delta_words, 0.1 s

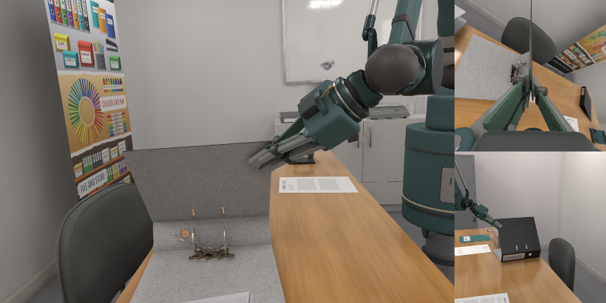R 71 172 702, -69 58 42, 2 -57 82, 1. Camera 434, -1 20 98, 100 6 0

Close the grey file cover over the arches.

R left 2 down 20 near 42 tipaway 9 ccw 1 close 1
